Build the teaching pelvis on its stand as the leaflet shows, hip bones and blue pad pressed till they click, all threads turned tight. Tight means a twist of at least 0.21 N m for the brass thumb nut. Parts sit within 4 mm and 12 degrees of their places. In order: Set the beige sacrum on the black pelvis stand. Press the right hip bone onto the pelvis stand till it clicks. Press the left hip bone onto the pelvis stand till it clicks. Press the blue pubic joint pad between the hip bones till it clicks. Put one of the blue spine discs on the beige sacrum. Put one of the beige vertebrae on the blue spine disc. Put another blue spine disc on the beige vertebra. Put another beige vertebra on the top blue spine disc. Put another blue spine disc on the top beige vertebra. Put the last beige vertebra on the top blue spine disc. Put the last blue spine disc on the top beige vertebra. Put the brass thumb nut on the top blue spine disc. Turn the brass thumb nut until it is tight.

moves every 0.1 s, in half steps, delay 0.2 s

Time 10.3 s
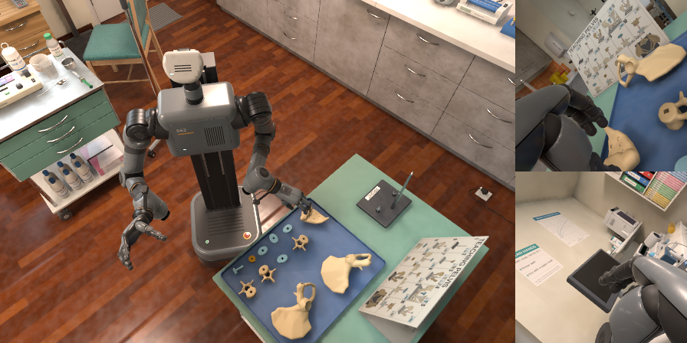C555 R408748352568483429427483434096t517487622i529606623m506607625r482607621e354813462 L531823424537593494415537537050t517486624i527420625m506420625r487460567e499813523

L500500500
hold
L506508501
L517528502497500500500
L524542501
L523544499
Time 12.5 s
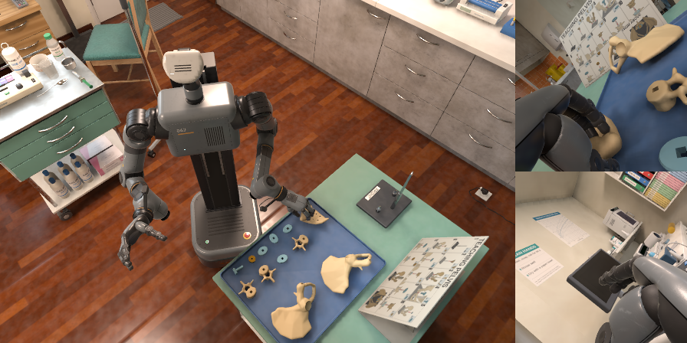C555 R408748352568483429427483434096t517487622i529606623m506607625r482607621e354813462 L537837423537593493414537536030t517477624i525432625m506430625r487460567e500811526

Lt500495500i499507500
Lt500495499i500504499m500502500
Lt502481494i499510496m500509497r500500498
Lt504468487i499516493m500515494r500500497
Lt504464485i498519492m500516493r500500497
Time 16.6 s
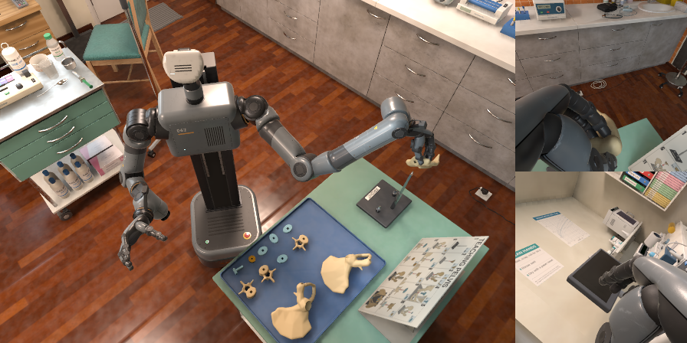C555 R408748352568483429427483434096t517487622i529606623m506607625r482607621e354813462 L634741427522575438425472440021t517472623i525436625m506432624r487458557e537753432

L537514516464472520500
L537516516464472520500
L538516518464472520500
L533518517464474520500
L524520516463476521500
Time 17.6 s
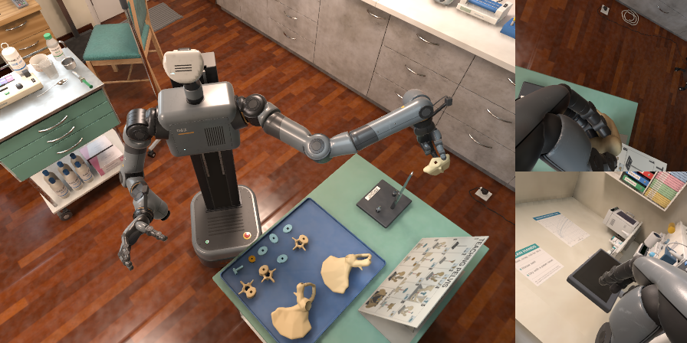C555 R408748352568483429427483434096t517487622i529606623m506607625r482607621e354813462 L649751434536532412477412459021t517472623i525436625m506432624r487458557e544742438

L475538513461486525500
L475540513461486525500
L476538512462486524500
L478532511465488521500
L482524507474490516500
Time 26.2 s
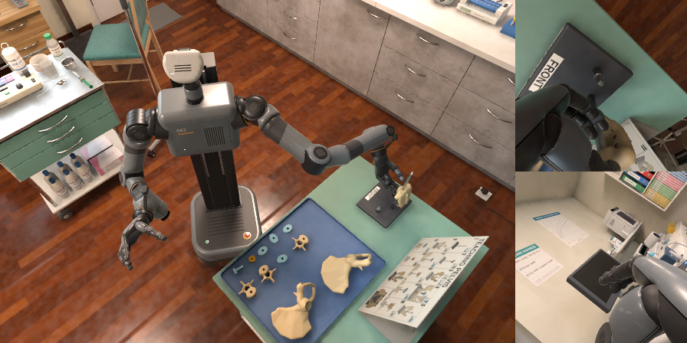C555 R408748352568483429427483434096t517487622i529606623m506607625r482607621e354813462 L634811446549496413511401510043t517483624i526423626m506424625r487460568e544760440

Lt500524497m500476499r496441546
Li501487497m500484498r495443525
Lr497462504
Lm500497499r499484498
Li500501500r499495499
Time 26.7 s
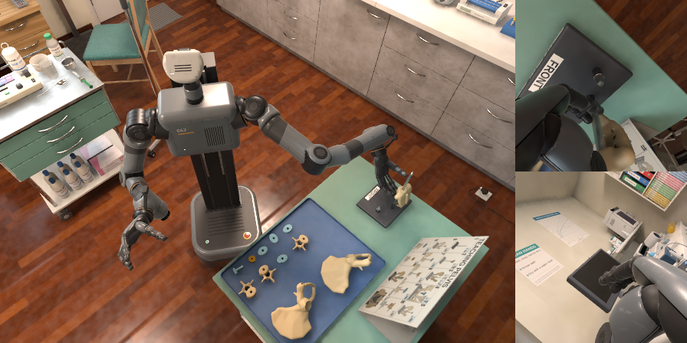C555 R408748352568483429427483434096t517487622i529606623m506607625r482607621e354813462 L634811446549496413511401510096t517512622i529395624m506394625r483401622e544760440

L493488498505506496500t500495502i499506501m500506500r500505499
L485470494511514488500t500489502i499508501m500511500r501510500
L473450489517520480500i499507500m500510500r500505500
L463434484521526475500t500496501i500505500m500505500r500504500
L462426482522530471500m500502500
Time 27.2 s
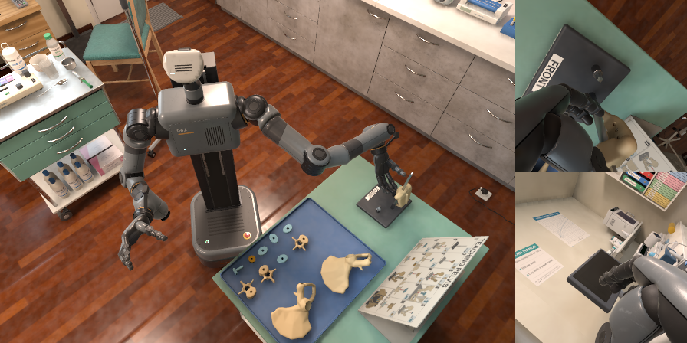C555 R408748352568483429427482434096t517487622i529606623m506607625r482607621e354813462 L631805445541500409504400502086t517505624i528403625m506403625r483403621e541759437

L460424484524530469500t500501500
L462426482524530469500
L462426482524530469500
L461426481524530469500t500498499e471492478
L459424479524532469500t500498500i500503500m500502500e470470473
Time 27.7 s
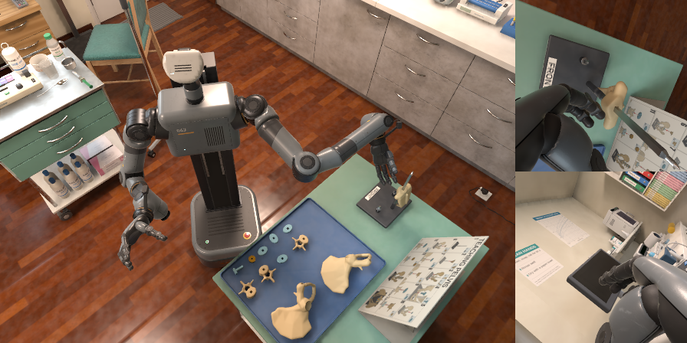C555 R408748352568483429427483434096t517487622i529606623m506607625r482607621e354813462 L619785440517515402474405481083t517504624i528405625m506405625r483405621e532757429

L459428479524532469500t500489502i499507501m500504500e470452473
L460434477525530471500t500499500i500501500m500501500e465454474
L462446470527532473500t500501499i500497500m500498500e462482477
L460462458525532474500
L459476451526532475500
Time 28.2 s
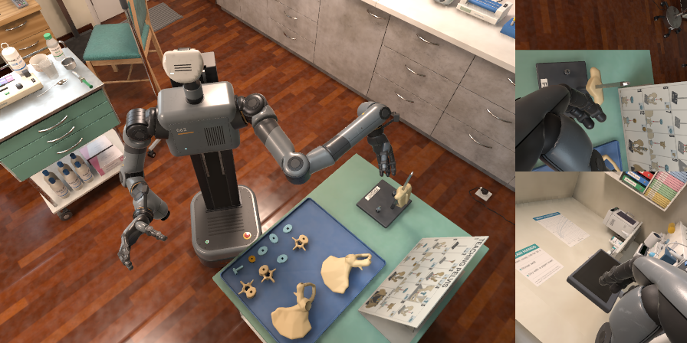C555 R408748352568483429427483434096t517487622i529606623m506607625r482607621e354813462 L608768434496537407442423472076t517499624i528408625m506406625r483405621e523749422

L459484448526532475500
L459486448526534475500
L458486447526534475500
L458486447528532477500
L458486447528532477500
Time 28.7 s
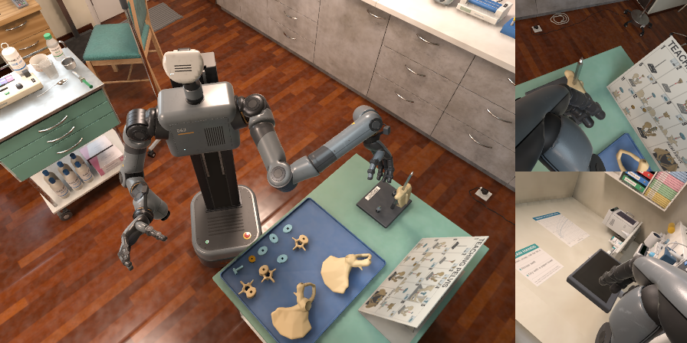C555 R408748352568483429427483434096t517487622i529606623m506607625r482607621e354813462 L596763420482562424418447477080t517501623i528405625m506405625r483405621e511756419

L458486447526532475500
L458486447526532475500
L458494449528532477500
L459506451528532477500
L459518454529532478500
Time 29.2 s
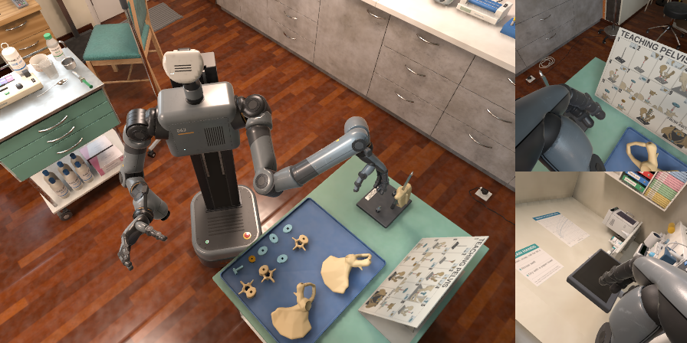C555 R408748352568483429427483434096t517487622i529606623m506607625r482607621e354813462 L584761407480584450404473493080t517501623i528405625m506405625r483405621e499764418

L461526457530532480500
L463532458530532480500e481558524
L463536458532532479500e497572534
L463538458533532480500e504570539
L461538457531532482500e508564540
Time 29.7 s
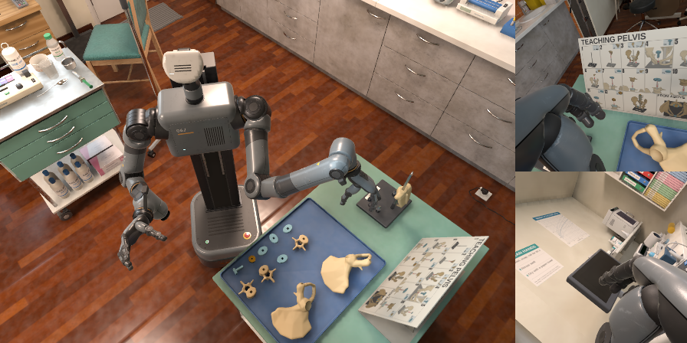C555 R408748352568483429427483434096t517487622i529606623m506607625r482607621e354813462 L574768396489598482402492517080t517501623i528405625m506405625r483405621e492778423

L461538460530532480500e513558541
L459538461530532480500e511550538
L464540460531532482500e502536530
L468542459531532482500e501528526
L479550460531530482500e516530528
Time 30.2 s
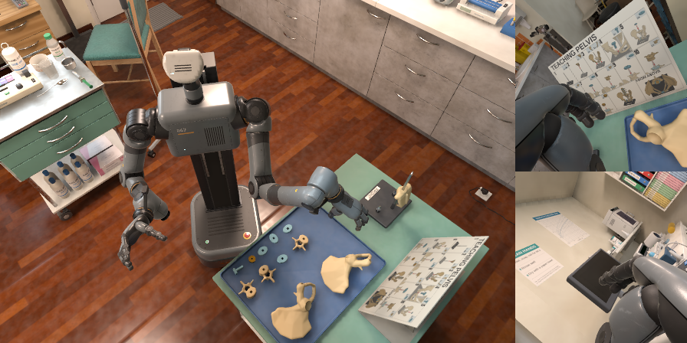C555 R408748352568483429427483434096t517487622i529606623m506607625r482607621e354813462 L564778385508599514411501545080t517501623i528405625m506405625r483405621e494793434

L491560461533530483500e522528529
L502566462533528483500
L506570464534528482500
L506572464534530482500
L506572461534530482500e528512518
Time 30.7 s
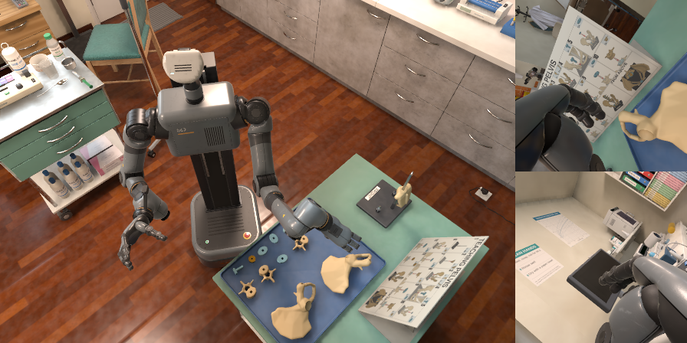C555 R408748352568483429427483434096t517487622i529606623m506607625r482607621e354813462 L563794375532586539426497567080t517501623i528405625m506405625r483405621e498799440

L508572462533528480500e545510520
L509574464533528480500e551504517
L509572467533528483500e539498509
L508568470533528483500
L507558471527524485500
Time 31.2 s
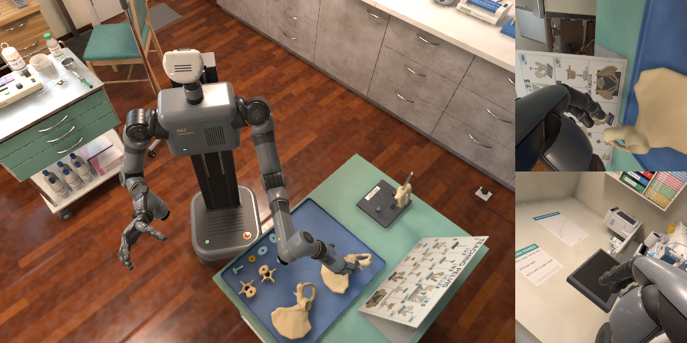C555 R408748352568483429427483434096t517487622i529606623m506607625r482607621e354813462 L565813365558563552445483582080t517501623i528405625m506405625r483405621e508800444

L505542478519518489500
L503524487510512494500
L502510496
L502500499500502500500
L500498500
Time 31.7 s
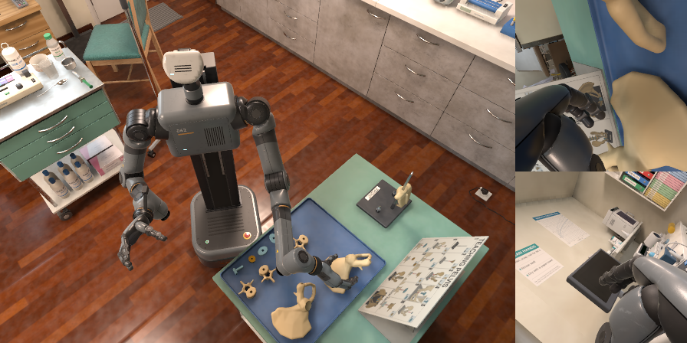C555 R408748352568483429427483434096t517487622i529606623m506607625r482607621e354813462 L567823360570548552455474585080t517501623i528405625m506405625r483405621e509798442

hold
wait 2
L499500498
L497500497
hold
hold
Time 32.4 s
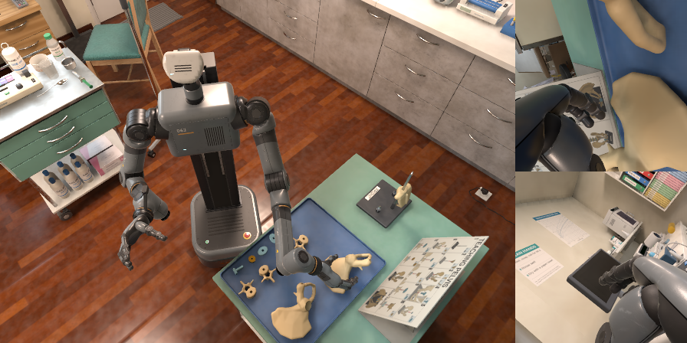C555 R408748352568483429427483434096t517487622i529606623m506607625r482607621e354813462 L567823360570548552455474585080t517501623i528405625m506405625r483405621e509798442

hold
L515508511
L528518524499502498500
L534524529
L534522529
L532520526
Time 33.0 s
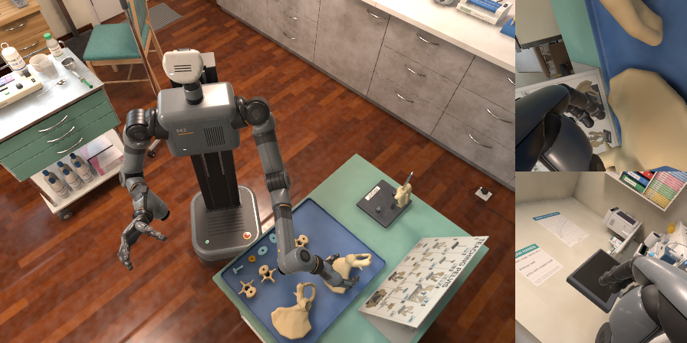C555 R408748352568483429427483434096t517487622i529606623m506607625r482607621e354813462 L570825363571548551455474586080t517501623i528405625m506405625r483405621e511801446

L529520522
L527518519
L523516515
L513508510
hold
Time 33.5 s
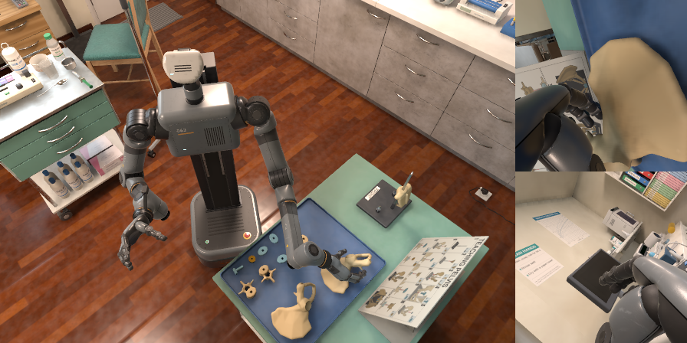C555 R408748352568483429427483434096t517487622i529606623m506607625r482607621e354813462 L579831369571548551455474586080t517501623i528405625m506405625r483405621e514803451

L500500500
hold
Lt500496500i500502500m500503500r500503500
Lt500494500i500504500m500505500r500505500
Lt500494500i500504500m500505500r500505500
Lt500494500i500504500m500505500r500505500
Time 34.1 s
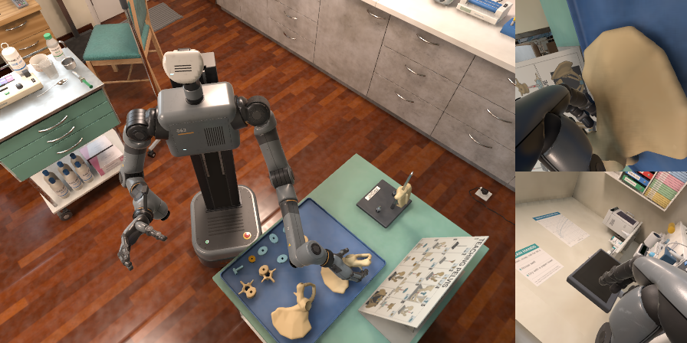C555 R408748352568483429427483434096t517487622i529606623m506607625r482607621e354813462 L580831370571548551455474586077t517499623i528406625m506406625r483406621e515803451

Lt500495500i500504500m500505500r500505500
Lt500495500i500504500m500505500r500505500
Lt500501500i500504500m500505500r500505500
Lt500501500i500504500m500505500r500501500
Li500504500m500505500
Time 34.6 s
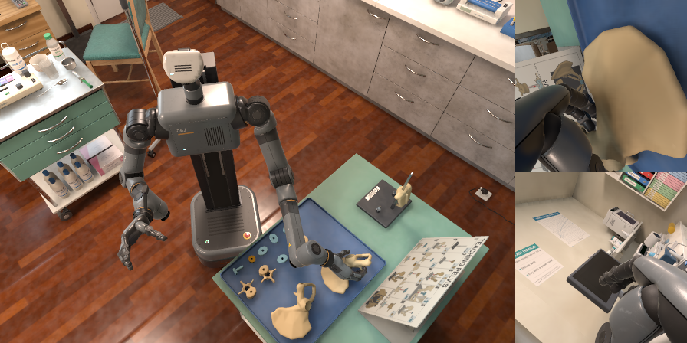C555 R408748352568483429427483434096t517487622i529606623m506607625r482607621e354813462 L580831370571548551455474586063t517493623i527413625m506414625r484414621e515803451

Li500505500m500505500r500499500
Li500505500m500505500
Li500505500m500505500
Li500505500m500505500
Li500505500m500505500
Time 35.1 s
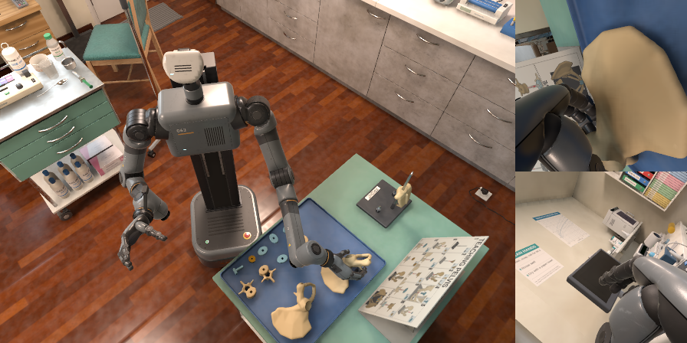C555 R408748352568483429427483434096t517487622i529606623m506607625r482607621e354813462 L580831370571548551456474586058t517495623i527420625m506420625r484414621e515803451

Li500505500m500506500
Li499505500m500501500
Li499506500
Li499506500m500499499
Li499506500
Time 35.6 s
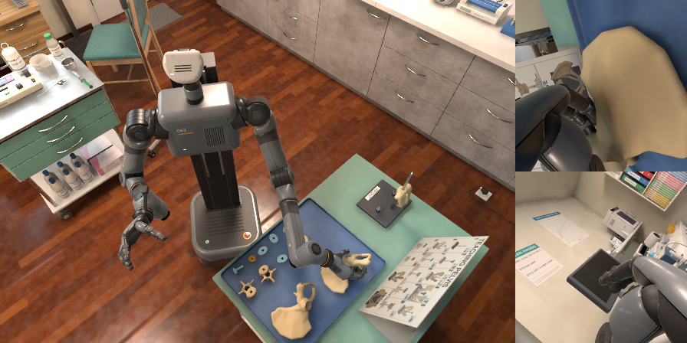C555 R408748352568483429427483434096t517487622i529606623m506607625r482607621e354813462 L580831370571548551456474586054t517496623i526427625m506424625r484414621e515803451

Li499506500
Li499506500
Lt500490501i500504499m500502500r500501500
Lt501475498i499511496m500506499r500503500
Lt502461494i499518493m500510498r500505500
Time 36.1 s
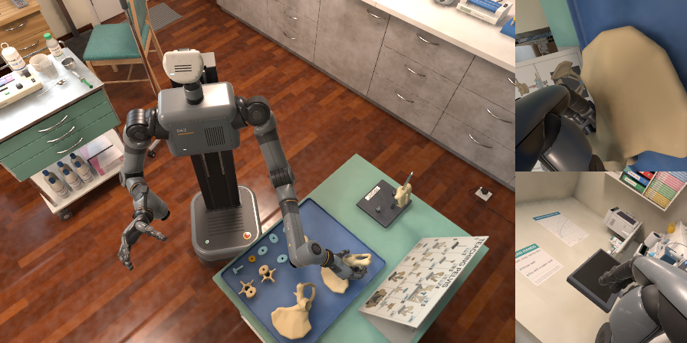C555 R408748352568483429427483434096t517487622i529606623m506607625r482607621e354813462 L580831370571548551455474586051t517496623i525434625m506423624r484414621e515803451

Lt503460492i498521492m500512497r500506500
Lt503460491i498523491m500514496
Lt503461491m500514496
Lr500506500
hold
L498494501
L498476501
L500454500
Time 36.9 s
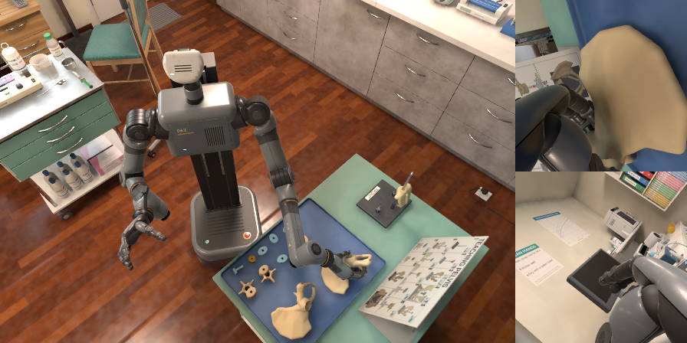C555 R408748352568483429427483434096t517487622i529606623m506607625r482607621e354813462 L580831370571548551455474586045t517490624i525434625m506424624r484415621e515803451

L501436502498500501500t502464492i498522492m500513497
L507430505495496504500t502471495i498518494m500511498r500505500
L524432516487490513500t502467493i498520493m500512497
L543438527478484524500t503463492i498522492m500513497r500506500
L554444533475478529500t503461491i498523492
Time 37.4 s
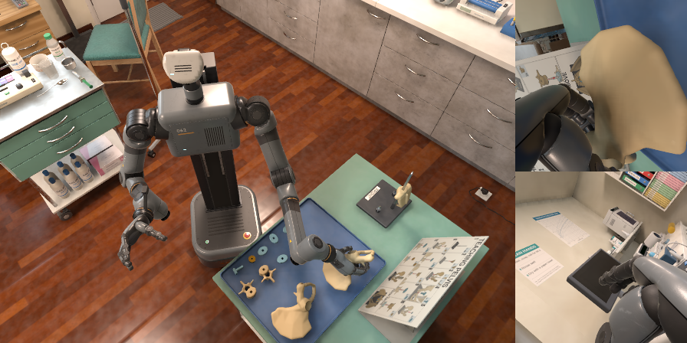C555 R408748352568483429427483434096t517487622i529606623m506607625r482607621e354813462 L581817371569551551455476586045t517491624i525434625m506424625r484415621e516802450

L558450535473478530500m500514496
L558452535472478532500
L555452538472478532500
L550456547470480530500
L543460558468482530500
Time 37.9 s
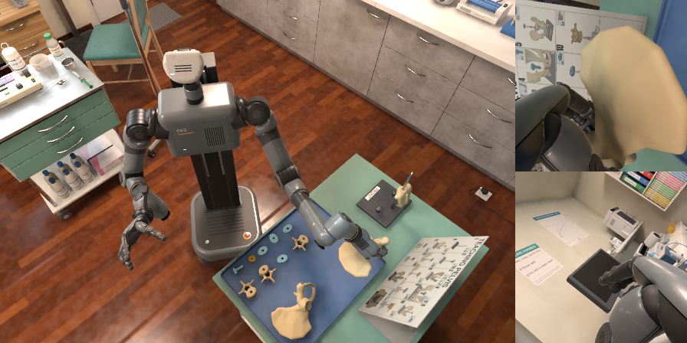C555 R408748352568483429427483434096t517487622i529606623m506607625r482607621e354813462 L595804380541579545444482581045t517490624i525434625m506424625r484415621e522796447

L531466571465484530500
L517470582465488527500
L502474592464494525500
L486474592465498527500
L460474583472504523500
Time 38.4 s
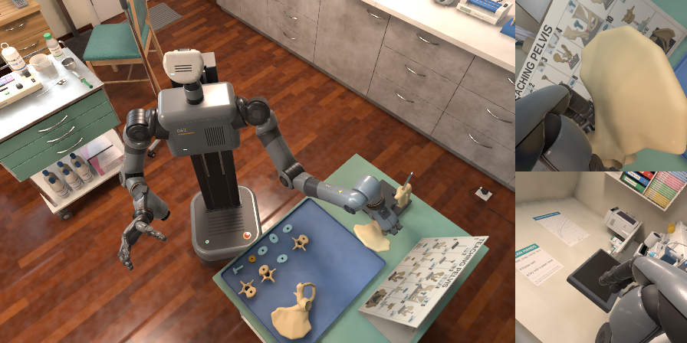C555 R408748352568483429427483434096t517487622i529606623m506607625r482607621e354813462 L602796398513597521437492577045t517490624i525434625m506424625r484415621e524798450

L441472570480510519500
L443478547489510515500
L458484527495508509500
L469490516498508507500
L472490516498506507500e508512525
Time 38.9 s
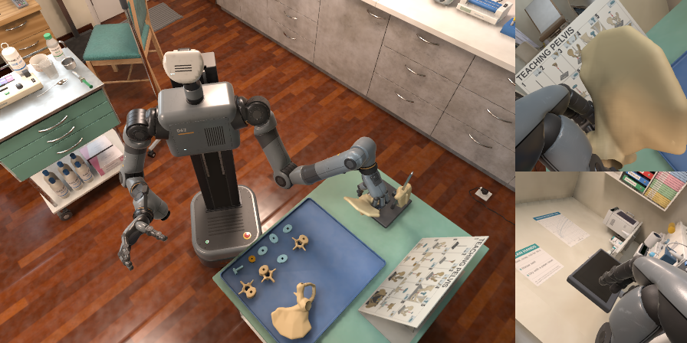C555 R408748352568483429427483434096t517487622i529606623m506607625r482607621e354813462 L591790416496600499442498582045t517490624i525435625m506424625r484416621e519802452

L479486518495504504500e547530599
L470480523497506505500e575528651
L456464532496510508500e574504641
L456450532495510509500e565482609
L473448517e556470570
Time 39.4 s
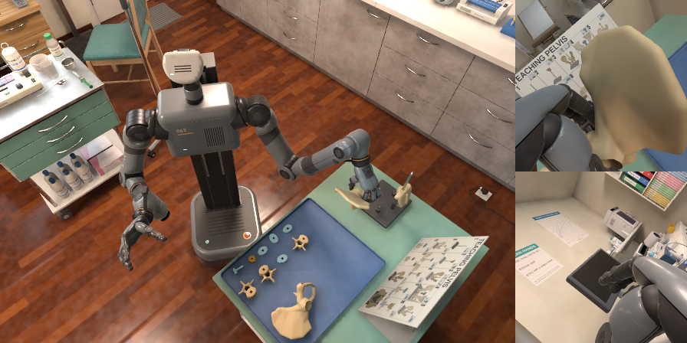C555 R408748352568483429427482434096t517487622i529606623m506607625r482607621e354813462 L582786421492600497448498585045t517490624i525434625m506424625r484416621e530806477

L490458506e542470538
L498478501e523482515
Le505494503
hold
hold
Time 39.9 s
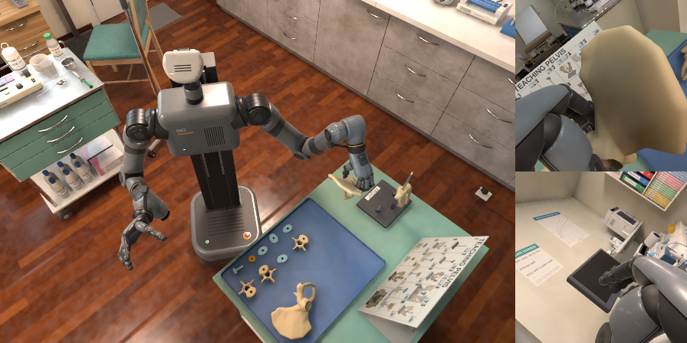C555 R408748352568483429427483434096t517487622i529606623m506607625r482607621e354813462 L577776424489599495451499587045t517490624i525434625m506424625r484416621e539801488

B500500499
B498500495
B494500488
B491500481
L498496504500500500500 B488500474
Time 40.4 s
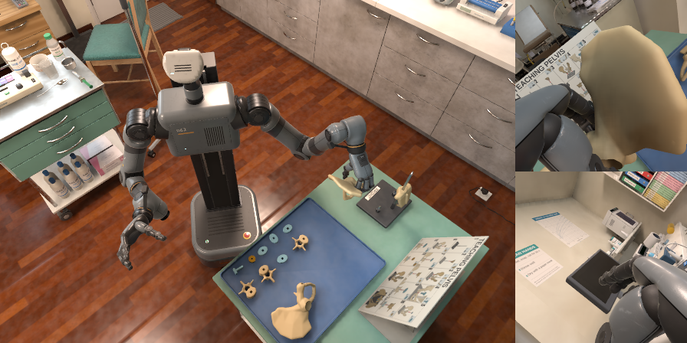C555 R406748353567483428426483435096t517487622i529606623m506607625r482607621e353813464 L576776423489599495452499588045t517490624i525434625m506424625r484416621e539801487

L498496501 B484500468
R497500503 L499498498 B481501462
R497498503 B479501456
L498498501 B476501451
B473501446
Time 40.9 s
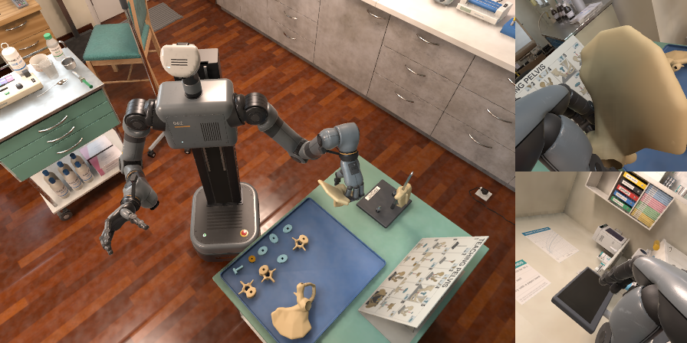C555 R386748367557483420418483446096t517487622i529606623m506607625r482607621e348813484 L564776414488599497464498593045t517490624i525434625m506424625r484416621e535801482

R500500503 L498498501 B471502440
B469502435
L498498501500502500500 B466502432
B465502429
R500498503 L501498502 B463503424
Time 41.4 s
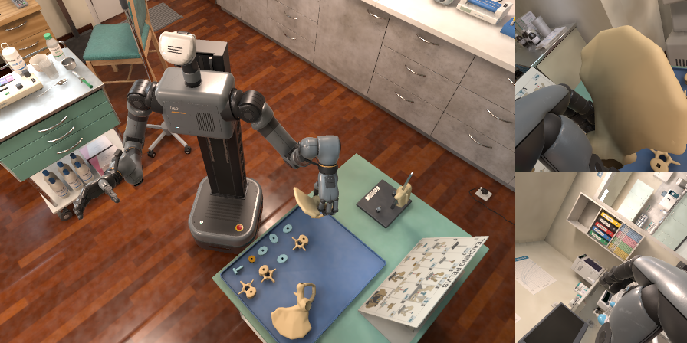C555 R355748398537483409408483466096t517487622i529606623m506607625r482607621e346813521 L539776402488599500487498599045t517490624i525434625m506424625r484416621e528801475

B462503421
B461503419
B460503418
B459503417
B459503417
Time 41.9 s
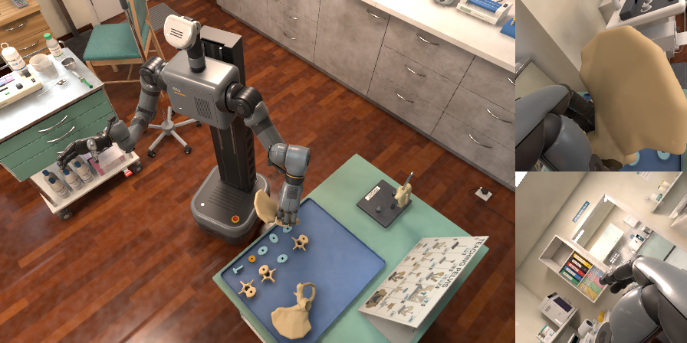C555 R328748447508483402402483495096t517487622i529606623m506607625r482607621e356813567 L505776396489599504517498598045t517490624i525434625m506424625r484416621e515801469

B460504416
L500500500 B460504416
B460504419
B461503423
B462503424
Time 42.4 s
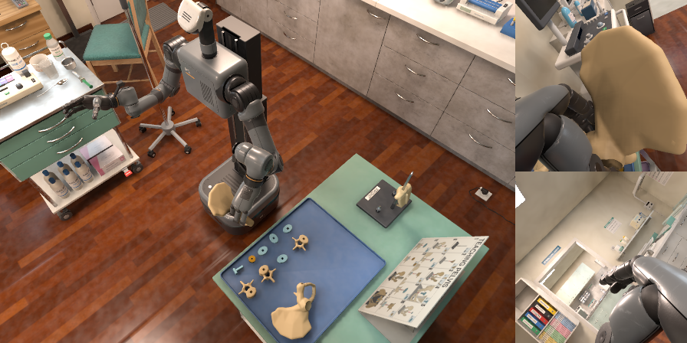C555 R316748506477483404405483526096t517487622i529606623m506607625r482607621e381813611 L468776401490599507548498588045t517490624i525434625m506424625r484416621e501801467

B463503425
B465503427
L500498500 B468503433
B469503438
R500500497 B471503442
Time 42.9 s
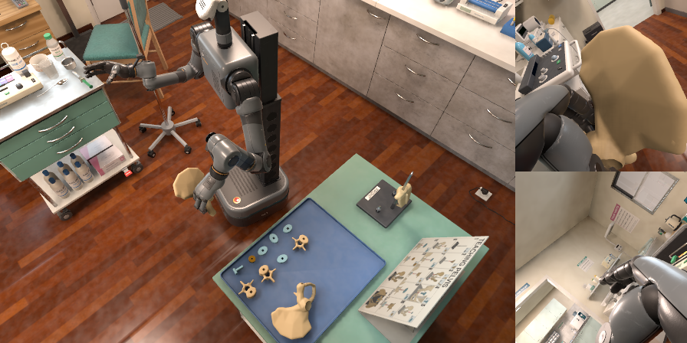C555 R322748558451483415416483552096t517487622i529606623m506607625r482607621e413813641 L438776415493599510570498571045t517490624i525434625m506424625r484416621e489801469

B473502447
L503498500 B476502454
B479502458
B482502463
R499500498 B485502470
